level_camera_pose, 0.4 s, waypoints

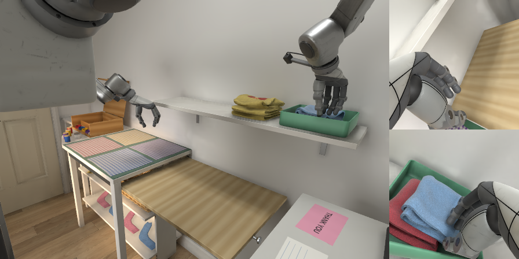R 403 134 682, 6 100 6, 83 -9 54, 21, tips 15 32 135, 25 69 135, 7 70 135, -11 70 131. L -211 287 1033, 12 98 13, -99 13 -10, 31, tips 15 -27 135, 25 -74 135, 7 -74 135, -11 -75 132. Base. Camera 1299, 1 29 96, 100 -2 0
R601534420506600506583491554021t500500500i500500500m500500500r500500500 L447572508512598513401513490031t500500500i500500500m500500500r500500500 B500500500

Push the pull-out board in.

R600528420506600506583491554023t500499500i500501500m500501500r500501500
